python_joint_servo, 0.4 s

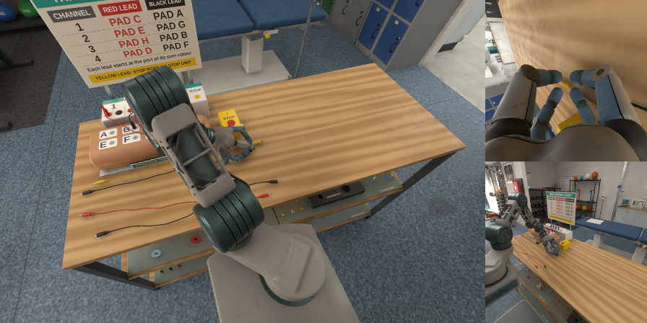R joints -44 23 43 119 57 28 -48, 497 -37 859, -1 -80 -60, 71 42 -57, 25, tips 0 -22 157, 22 0 157, 0 22 157, -21 0 157. Torso joints 565. Base. Head -18 56. Camera 8 141 1526, 53 -17 -83, -31 -95 0
arm.servo_j([-0.767, 0.400, 0.746, 2.076, 0.995, 0.488, -0.833])
arm.gripper.move(0.025)
arm.move_thumb(0.000, -0.022, 0.157)
arm.move_index(0.022, 0.000, 0.157)
arm.move_middle(0.000, 0.022, 0.157)
arm.move_ring(-0.021, 0.000, 0.157)
torso.move(0.565)
base.move(0.000, 0.000, 0.000)
head.move(-0.316, 0.975)

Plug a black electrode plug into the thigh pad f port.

arm.servo_j([-0.800, 0.347, 0.740, 2.005, 1.038, 0.597, -0.859])
arm.gripper.move(0.036)
arm.move_thumb(0.000, -0.027, 0.157)
arm.move_index(0.028, 0.000, 0.158)
arm.move_middle(0.000, 0.027, 0.157)
arm.move_ring(-0.028, 0.000, 0.158)
head.move(-0.314, 0.974)
